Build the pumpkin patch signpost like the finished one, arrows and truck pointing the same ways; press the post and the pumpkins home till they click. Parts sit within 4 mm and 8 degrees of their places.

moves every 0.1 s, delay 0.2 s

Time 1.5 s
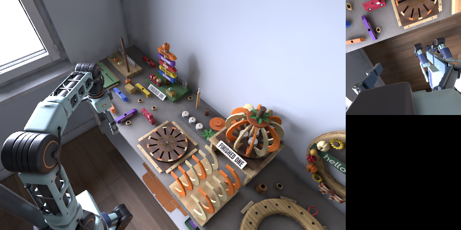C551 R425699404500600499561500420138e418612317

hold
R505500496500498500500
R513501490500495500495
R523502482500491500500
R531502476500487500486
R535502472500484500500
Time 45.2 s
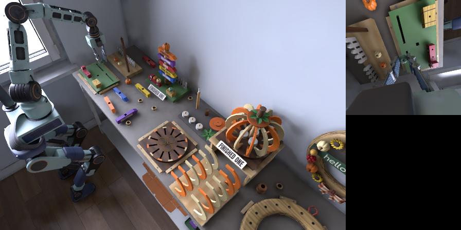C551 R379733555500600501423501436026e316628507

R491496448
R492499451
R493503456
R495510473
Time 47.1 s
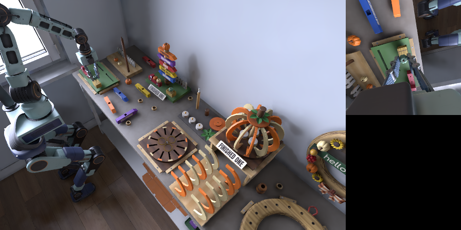C551 R374737522500600500424500435026e315615482

R500506500
R500505500
R500505500
R500506500
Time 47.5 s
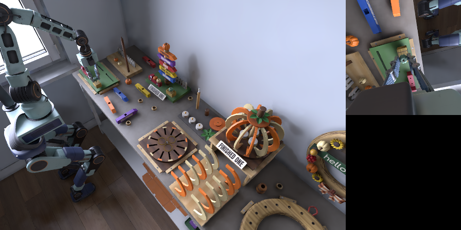C551 R374740522500600500424500435026e315616484

R500506500
R500506500
R500505500
R500506500
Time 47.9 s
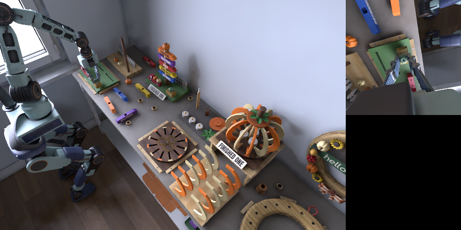C551 R374742522500600500424500435026e315616486

R500509500
R500510500
R500501500
hold
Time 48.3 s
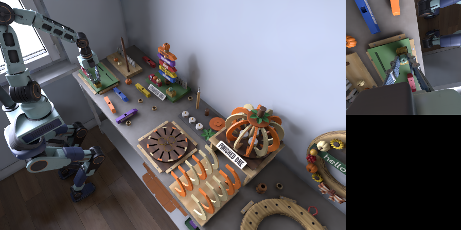C551 R374743522500600500424500435026e316617487

hold
hold
hold
hold
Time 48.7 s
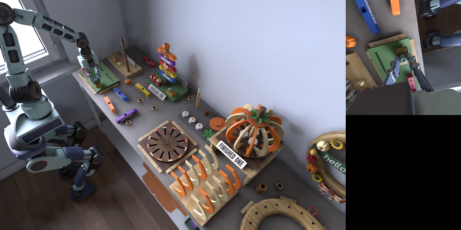C551 R374743522500600500424500435026e315617487

R500501500500500500511
hold
hold
hold
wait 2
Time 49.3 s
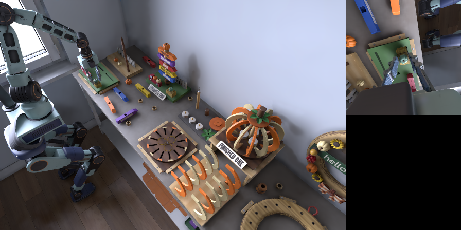C551 R374743522500600500424500435037e315617487

R500489500
R501478501
R503468506
R506464515
R511472529499500500500
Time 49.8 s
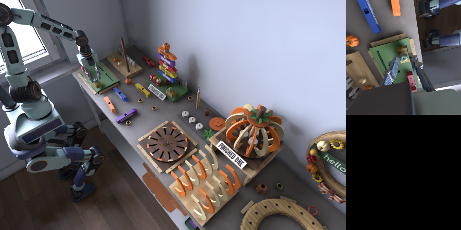C551 R374738522500600500424500435037e315615483

R517485542
R519499550
R520506549
R519511548
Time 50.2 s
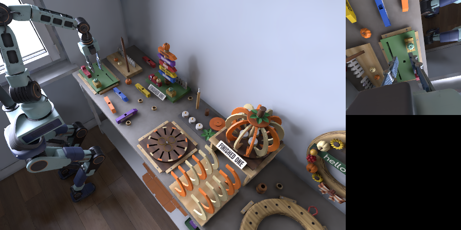C551 R378727534500600500424500435037e315617488

R519513548501501500500
R519515548
R519516547
R517514544
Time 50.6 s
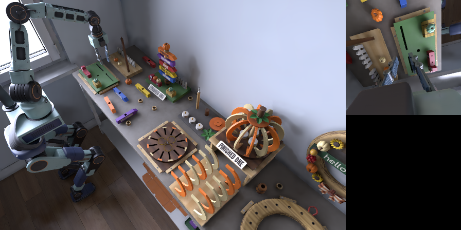C551 R387731555499600499423499436037e320629508

R516513540
R513511531
R508507521e507517512
R504503510
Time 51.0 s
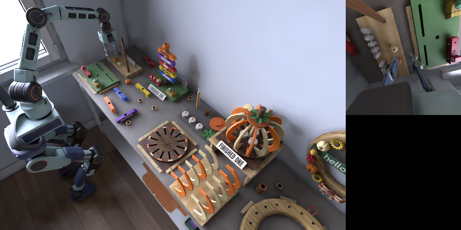C551 R394737574499600498423498436037e329643521

R501501504501500499500
R501500500
hold
hold
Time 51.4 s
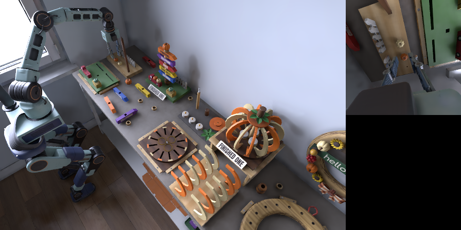C551 R396739580500600499423499436037e331648525

hold
hold
R497507503
R495514505
